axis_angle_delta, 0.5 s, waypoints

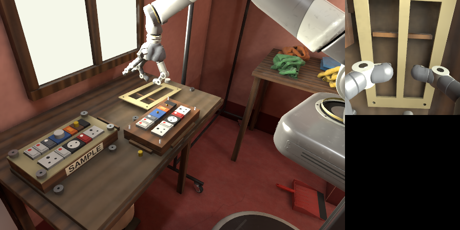R 750 92 98, -3 9 -100, 96 29 0, 23, tips 0 -25 158, 30 124 157, 0 22 160, -30 125 157. Camera 4 662 566, 59 -57 -57, -66 -75 7

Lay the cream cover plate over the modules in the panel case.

position: 0.1 0.0 -6.0; rotation: 0.13 -0.99 -0.03 0.3; thumb: 0.0 0.1 -0.1; index: 0.0 0.0 0.0; middle: 0.0 0.0 0.0; ring: 0.0 0.0 0.0
